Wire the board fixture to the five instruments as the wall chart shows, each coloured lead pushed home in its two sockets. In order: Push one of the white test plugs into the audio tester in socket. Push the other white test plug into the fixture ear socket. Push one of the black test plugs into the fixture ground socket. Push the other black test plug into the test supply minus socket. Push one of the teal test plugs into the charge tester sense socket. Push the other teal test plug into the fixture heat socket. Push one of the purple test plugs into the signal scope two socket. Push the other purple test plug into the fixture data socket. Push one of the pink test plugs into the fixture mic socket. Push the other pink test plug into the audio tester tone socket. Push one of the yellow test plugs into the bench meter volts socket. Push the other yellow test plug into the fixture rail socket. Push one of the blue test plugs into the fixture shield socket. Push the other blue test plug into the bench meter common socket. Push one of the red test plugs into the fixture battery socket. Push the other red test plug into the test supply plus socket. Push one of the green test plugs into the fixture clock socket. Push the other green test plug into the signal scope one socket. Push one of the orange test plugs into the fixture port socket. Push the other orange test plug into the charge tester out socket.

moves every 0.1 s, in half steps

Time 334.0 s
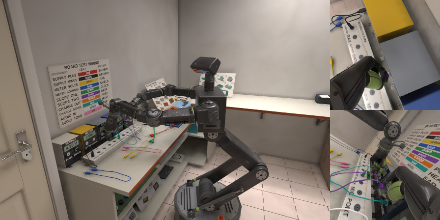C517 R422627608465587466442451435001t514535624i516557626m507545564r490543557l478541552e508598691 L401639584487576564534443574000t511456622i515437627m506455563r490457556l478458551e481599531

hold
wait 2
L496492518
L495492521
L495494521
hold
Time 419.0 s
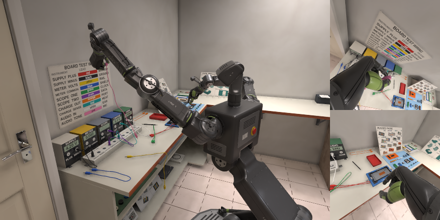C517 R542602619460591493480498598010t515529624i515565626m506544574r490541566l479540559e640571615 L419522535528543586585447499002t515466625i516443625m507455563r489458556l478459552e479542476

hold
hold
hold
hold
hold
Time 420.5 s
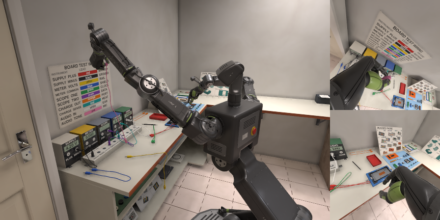C517 R542602619460591493480498598010t515529624i515565626m506544574r490541566l479540559e640571615 L420522535528543586585447499002t515465625i516443625m507455563r489458556l478459551e479542476

hold
hold
hold
hold
hold
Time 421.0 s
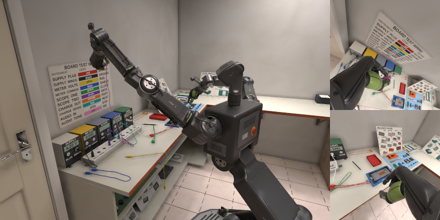C517 R542602619460591493480498598010t515529624i515565626m506544574r490541566l479540559e640571615 L420522535528543586585447499002t515465625i516443625m507455563r489458556l478459551e479542476

hold
hold
hold
hold
hold
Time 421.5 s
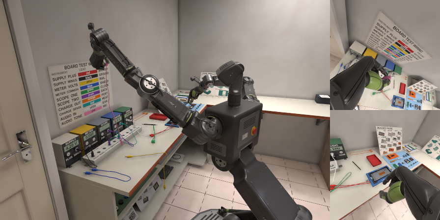C517 R542602619460591493480498598010t515529624i515565626m506544574r490541566l479540559e640571615 L420522535528543586585447499002t515465625i516443625m507455563r489458556l478459551e479542476

hold
hold
hold
hold
hold
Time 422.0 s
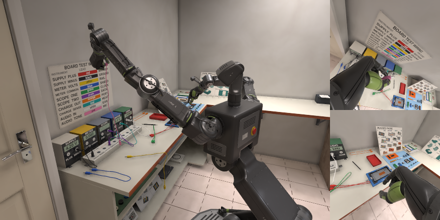C517 R542602619460591493480498598010t515529624i515565626m506544574r490541566l479540559e640571615 L420522535528543586585447499002t514465625i516443625m507455563r489458556l478459551e479542476

hold
hold
hold
hold
hold
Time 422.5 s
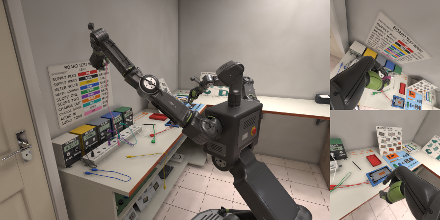C517 R542602619460591493480498598010t515529624i515565626m506544574r490541566l479540559e640571615 L420522535528543586585447499002t514465625i516443625m507455563r489458556l478459551e479542476

hold
hold
hold
hold
hold
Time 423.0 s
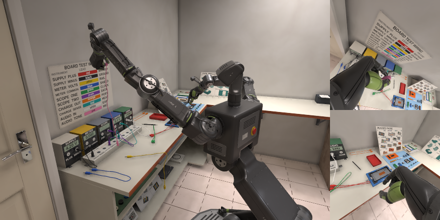C517 R542602619460591493480498598010t515529624i515565626m506544574r490541566l479540559e640571615 L420522535528543586585447499002t514465625i516443625m507455563r489458556l478459551e479542476

hold
hold
hold
Lt500492497
hold
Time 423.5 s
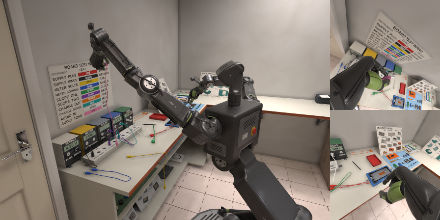C517 R542602619460591493480498598010t515529624i515565626m506544574r490541566l479540559e640571615 L420522535528543586585447499002t514465625i516443625m507455563r489458556l478459551e479542476

hold
hold
hold
hold
hold
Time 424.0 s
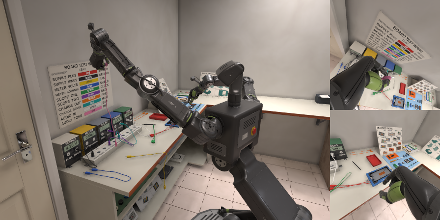C517 R542602619460591493480498598010t515529624i515565626m506544574r490541566l479540559e640571615 L420522535528543586585447499002t514465624i516443625m507455563r489458556l478459551e479542476

hold
hold
hold
hold
hold
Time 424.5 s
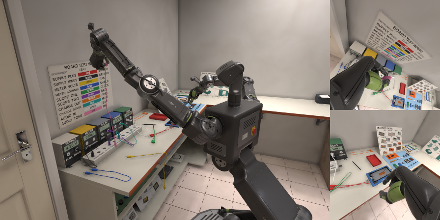C517 R542602619460591493480498598010t515529624i515565626m506544574r490541566l479540559e640571615 L420522535528543586585447499002t514465624i516443625m507455563r489458556l478459551e479542476

hold
hold
hold
hold
hold
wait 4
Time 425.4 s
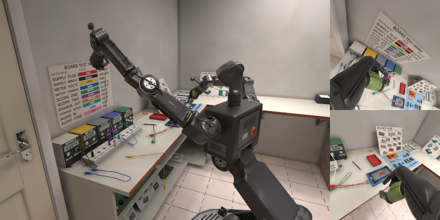C517 R542602619460591493480498598010t515529624i515565626m506544574r490541566l479540559e640571615 L420522535528543586585447499002t514465624i516443625m507455563r489458556l478459551e479542476

hold
L500500497500500503500
L499504496498500504500
L498510491497498502500
L499514488498498504500
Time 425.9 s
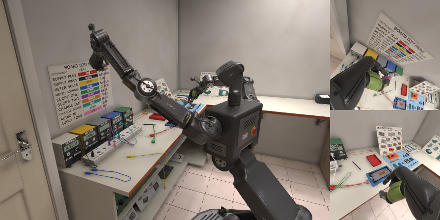C517 R542602619460591493480498598010t515529624i515565626m506544574r490541566l479540559e640571615 L419524534527545585586449500002t514465624i516443625m507455563r489458556l478459551e477545473

L502520486496500505500
L504524485496500505500t502492498
L509528481496500505500
L513530481495502506500
L521532477494502505500
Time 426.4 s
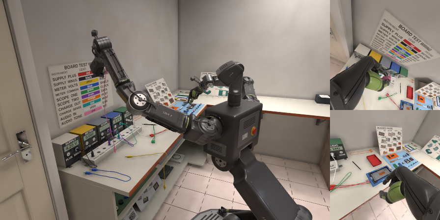C517 R542602618460591493480498598010t515529624i515565626m506544574r490541566l479540559e640571615 L420532530524550583588453502002t514466624i516443625m507455563r489458556l478459551e469556462

L527532475495500504500
L532534472495500504500i501509497
L538536470495502504500t502489497i502511496
L544536468495504504500t502488497i502513496r500499500
L550534466495504504500t502486496i503514495l500499500e505532442
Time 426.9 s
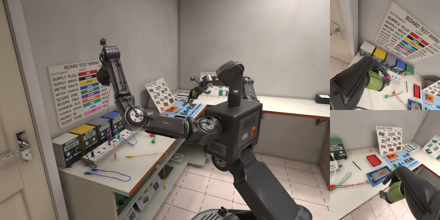C517 R542602618460591493480498598010t515529624i515565626m506544574r490541566l479540559e640571615 L428542523523553581590456503001t514465625i516443625m507455563r489457556l478459551e467568448

L558530465496502501500t502485495i503516494m500500499r500499499
L566526464496502498500t502483494i503517493
L572524467496504498500
L575522467
L576520464498504497500
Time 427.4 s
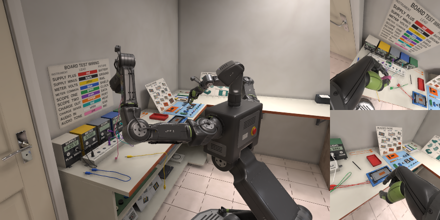C517 R542602618460591493480498598010t515529624i515565626m506544574r490541566l479540559e640571615 L448551512525555579590456503000t514465624i517444625m507455562r490457556l478458551e469576433

L574520466498506497500
L572522467498506497500
L571526468498504497500
L566530469498504497500
L560536471499504496500
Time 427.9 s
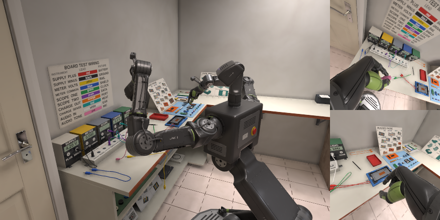C517 R542602618460591493480498598010t515529624i515565626m506544574r490541566l479540559e640571615 L466559503529556578589454500000t514465624i517444625m507455562r490457556l478458551e474583422

L554542473499504496500
L547546476498504497500
L539552479498504497500t504484495
L531558482498504497500
L522562486498504497500e545540460
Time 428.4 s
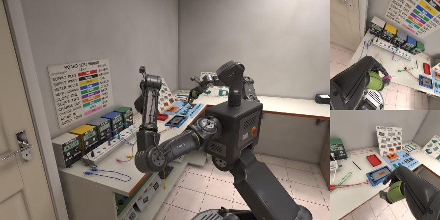C517 R542602618460591493480498598010t515529624i515565626m506544574r490541566l479540559e640571615 L477574496533556576587451498001t515465625i518444625m507455562r490457556l478458551e484592410

L515566489498504497500t503486495i501515494l500500499e545542460
L507568492t503487496i501513495e547540463
L499566496499502498500t502492498i500508497e546534469
L493562498499502498500t502490497i502509497l501500500e543528474
L492558499499502498500t501488497i501511496
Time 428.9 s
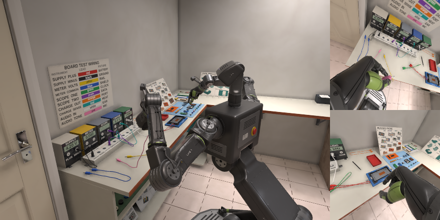C517 R542602618460591493480498598010t515529624i515565626m506544574r490541566l479540559e640572615 L478592494536556575586449496002t516466625i516444625m507455562r490457556l478458550e496602401

L491552502499502498500t501487496i502513495
L487546502t501485495i502515494
L487540502499500498500t501487496i502513495
L488532504t501492498i501508498
L491526504
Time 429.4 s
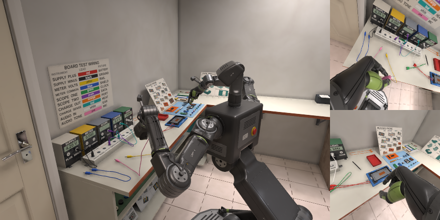C517 R542602618460591494480498598010t515529624i515565626m506544574r490541566l479540559e640572615 L475604495538555574585448496002t515466625i516443626m507455562r490457556l478458550e503604397

L492520503m500500501r500500501l500501501
L492512503i502509497
L494508502r500501501
hold
hold
hold
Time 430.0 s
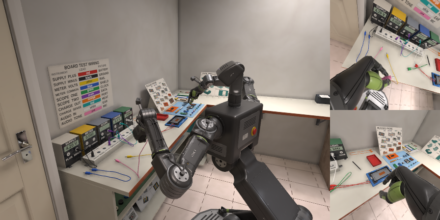C517 R542602618460591494480498598010t515529624i515565626m506544574r490541566l479540559e640572615 L473607495538555574585448496002t515466625i517444626m507455563r490458557l478459551e505605396

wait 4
L500500503
L498500504
hold
hold
hold
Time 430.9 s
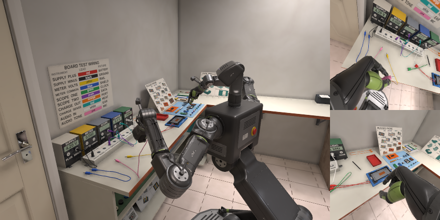C517 R542602618460591494480498598010t515529624i515565626m506544574r490541566l479540559e640572615 L473607496538555574585448496002t515466625i517444626m507455563r490458557l478459551e504604396

R497500500506492498500 L501500502
R493502498512484496500 L501502504
R479508491520476493500 L495506511
R464514484525468489500 L492512516e489500505
R448522476526466488500 L488520524e483500510
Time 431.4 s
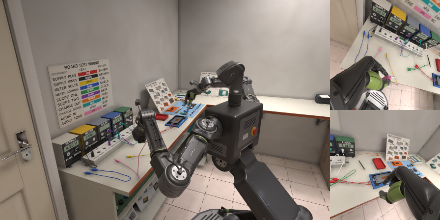C517 R537605616467594501459485590010t515529624i515565626m506544574r490541566l479540559e637571615 L472610498538555574585448496002t515466625i517444626m507455563r490458557l478459551e503604397

R436526470526466491500 L485524531e482490509
R425530466527466493500 L482528533t500492498l501500500e478486511
R418534463527466493500 L482532536
R414536461527466490500 L481534539t500491497i501509496
R413536459527466490500e408496493 L482534540t500489497i501511496
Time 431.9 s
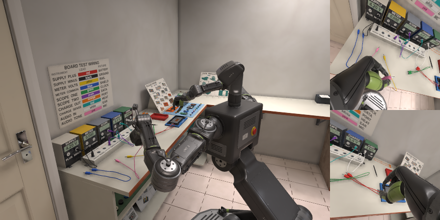C517 R514614606474595516431470566010t515529624i515565626m506544574r490541566l479540559e616570617 L467619508538555574585448495002t515466625i517444625m507455563r490458557l478459551e497601400

R416536460527464493500e413498487 L483532537t501487496i501512495r500499499
R423534462527466493500 L484530536t502485495i502514495
R446524473520476493500 L490520527t502484495i503515494
R469512485510486497500 L495510516t502483494i503517493m500500499l500499499
R488504494506492501500 Lt502486495i503515494
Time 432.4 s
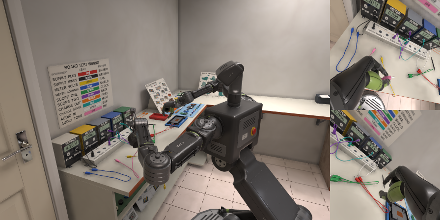C517 R498621599475593527416465542010t515529624i515565626m506544574r490541566l479540559e597571614 L463625515538555574585448495001t514465625i516444625m507455563r490457556l478458551e490597405

Lt501491497i501510496
Lt501492498i501508497
Lm500500501l501500501
hold
Lr500501501
R504498502
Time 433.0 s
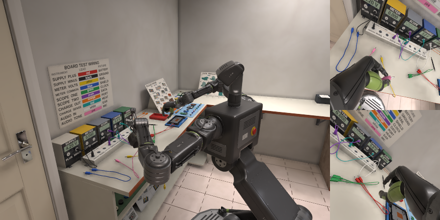C517 R498621599475593528416465541010t515529624i515565626m506544574r490541566l479540559e597571614 L463625515538555574585448496002t514466625i516444625m507455563r490457556l478458551e490597405

R505498504
hold
hold
hold
B500501504
B502504515
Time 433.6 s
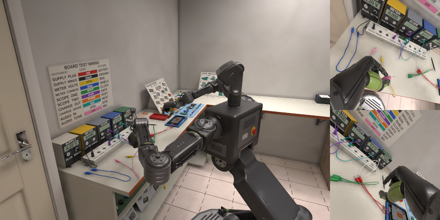C517 R498621600475593528416465541010t515529624i515565626m506544574r490541566l479540559e597571614 L463625515538555574585448496002t514466625i516444625m507455563r490458557l478458551e490597404

B504509531
B505513547
L498500497 B505516558
B506518565
B506519568
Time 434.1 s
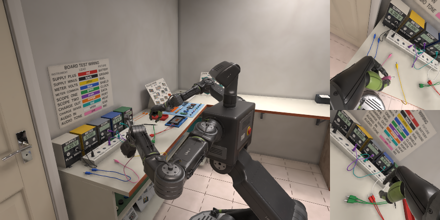C517 R474621578470593522410465525010t515529624i515565626m506544574r490541566l479540559e569571610 L455625488523556580585448511002t514466625i516444625m507455563r490458557l478458551e502597385

B506518566
B505516559
B505513549
L505496504 B504510535
B502505519
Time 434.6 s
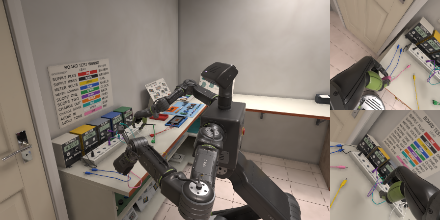C517 R453621551466593516407465507010t515529624i515565626m506544574r490541566l479540559e538571601 L452625459507555583581448528002t514466625i516444625m507455563r490458557l478458551e518597366

hold
hold
hold
hold
hold
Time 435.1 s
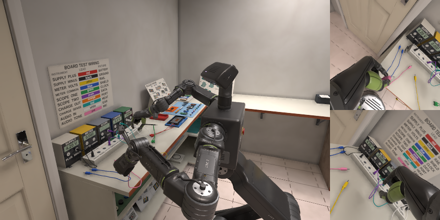C517 R451621548466593516407464505010t515529624i515565626m506544574r490541566l479540559e537571600 L452625457506556583580448529002t514466625i516444625m507455563r490458557l478458551e519597365

hold
hold
R502498503
hold
hold
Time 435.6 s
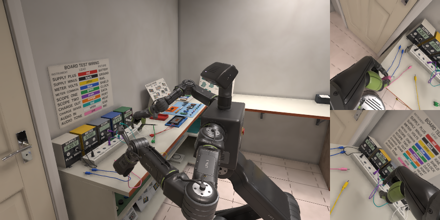C517 R451621548466593516407465505010t515529624i515565626m506544574r490541566l479540559e537571600 L452625456506555583580448529002t514466625i516444625m507455563r490458557l478458551e519597365

R494498492506494501500
R484498482513486501500
R473500470521476502500
R463500460526470501500
R459502454527468503500e464490457
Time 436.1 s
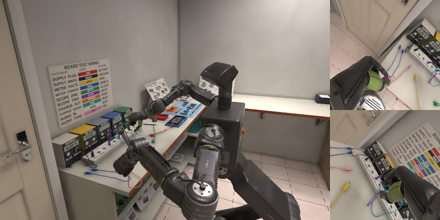C517 R445621542462590523407465485010t515529624i515565626m506544574r490541566l479540559e532570595 L452625456506555583580448529002t514466625i516444625m507455563r490458557l478458551e519597365

R457504452527468503500e464490454
R457506452530468503500e465492452
R457508452530468503500e466494450
R459510454527468503500e469496451
R461514457527468503500
